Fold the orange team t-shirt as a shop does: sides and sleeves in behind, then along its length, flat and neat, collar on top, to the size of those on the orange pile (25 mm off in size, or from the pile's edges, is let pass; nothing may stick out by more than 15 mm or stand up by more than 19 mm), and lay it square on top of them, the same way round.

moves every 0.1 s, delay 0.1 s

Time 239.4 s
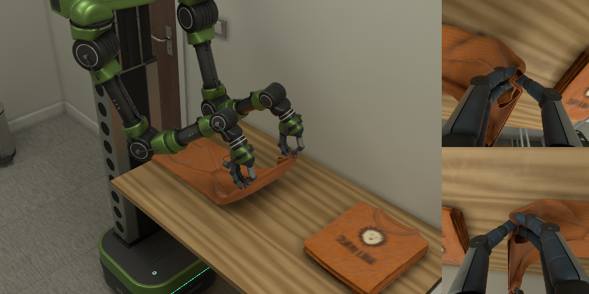C535 R520786602506600494425509566000t500493645i512506647m488506647e433773645 L565786645507600495584491447000t500507646i512494647m488494647e498777712

R512527485503500504500 L513526485503500504500
R513527485504500504500t500529482 L513527485503501505500
R514528485504500504500 L514528485503501505500
R514528484504500504500 L514528485503501505500
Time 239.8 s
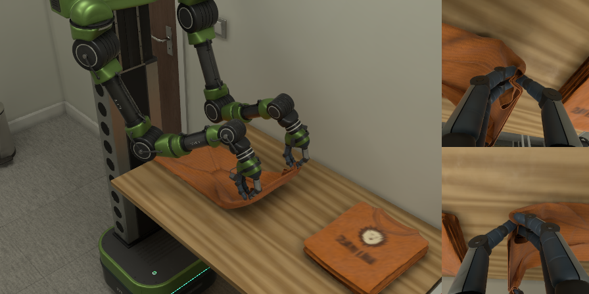C535 R525796597501600498425502566000t500493645i512506647m488506647e436771642 L570796639502600499584498446000t500507646i512494647m488494647e501775708

R514528484504500505500 L515528485503500505500
R513528485504500504500 L514528485503500505500
R512528486504500504500 L513527486503501505500
R511527486504501504500 L512527487503501505500
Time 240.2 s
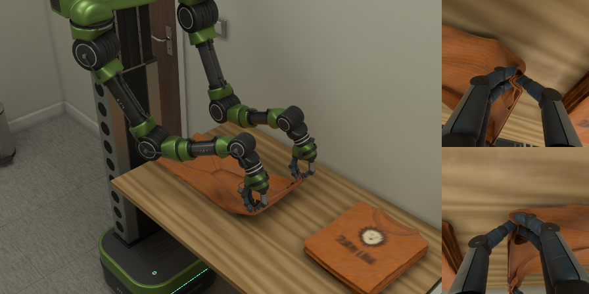C535 R529806592496600503425494566000t500493645i512506647m488506647e442768638 L575806634496600503584505446000t500507646i512494647m488494647e506772704

R511526487504501504500 L511526488503501505500
R509524489504500504500 L510524489503501505500
R508523491504500504500 L508523491503501504500
R507521492503500504500 L507521492503501504500
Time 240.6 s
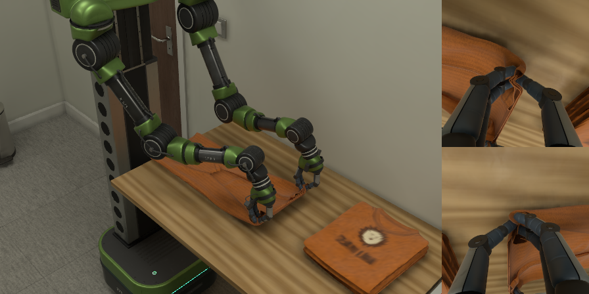C535 R533815588491599508426487566000t500493645i512506647m488507647e448763633 L579814630489599507583513445000t500507646i512494647m488494647e511769699

R506520493503500504500 L506520493502501504500
R505518494503500503500 L505517494502501504500
R503515495503500503500 L504515496502501503500
R502509496 L502509497
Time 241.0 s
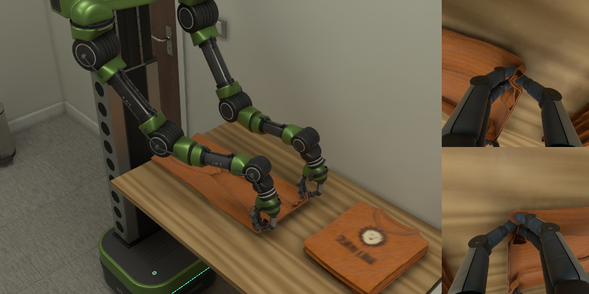C535 R536822586486598512426481565000t500493645i512506647m488507647e453758630 L581821628485598510581519445000t500507646i512494647m488494647e515765695

L500505499
L499501500
R498500501
hold
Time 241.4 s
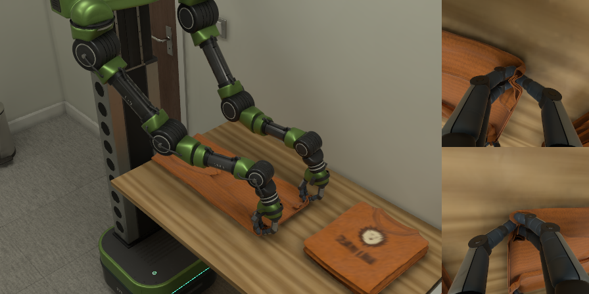C535 R536824584484598514427479565000t500493645i512506647m488507647e456755628 L582824627483598512580521444000t500507646i512494647m488494647e517764693

hold
hold
R500499500499500499500 L500499500
R500499499t500523486i500482489m500482490 L501499499499500499500t500477486i500517491m500517491
R501499498498500498500t500504495i500499496m500499496 Lt500496495i500501497m500501497
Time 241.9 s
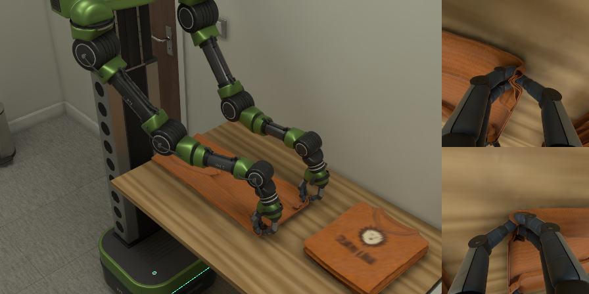C535 R536824585485598514427479565000t500493645i512506647m488507647e455755628 L582824627483598512580521444000t500507646i512494647m488494647e517764693

R501499498t500486500i500515499m500514499 L501498498499500498500t500515499i500485499m500485499
R501499497498500498500t500480501i500518500m500518500 L502498498499500498500t500519500i500482500m500482500
R501498497498500498500t500479502i500518501m500518501 L502498498498500497500t500520502i500481501m500481501
R501498498498500498500t500490500i500509500m500509500 L502498498t500509501i500491501m500491501
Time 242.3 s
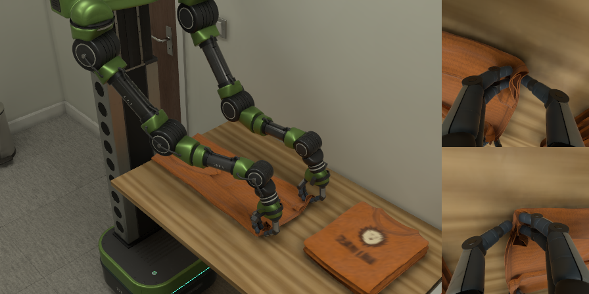C535 R537824584486598512426482565018t500482645i512517646m488517646e455756628 L582824626485598511581519444018t500518645i512483646m488483646e517764693

R501498498498500498500t500498500i500502500m500502500 L501499498498500497500i500497500m500497500
R502498498498500497500 L501499498498500497500t500499500
R502498497498500497500 L502499498498500497500
R502498497498500497500t500501500 L502498497498500497500
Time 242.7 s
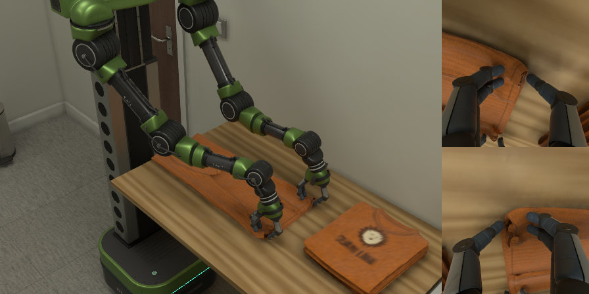C535 R538824583488599510426484565036t500473645i512526647m488526646e455756629 L583824625487599509581516444036t500527646i512474647m488474647e516764694

R502498497498500497500 L502497497498500497500
R501498498497500497500 L502497498498500497500
R501497498497500497500 L501496498498500497500
R500495499497500496500 L500495498497500496500
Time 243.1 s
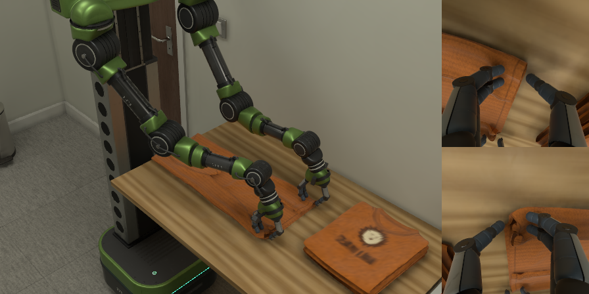C535 R539823582491599508426488566034t500474645i512525647m488525646e454757629 L584824624490599507582512444035t500526646i512475647m488475647e516765694

R501492500497500496500 L499492498497500495500
R501489501496500496500 L498489498497500495500
R501486502496500496500 L497486498497500495500
R501485502496500496500 L496485498497500496500
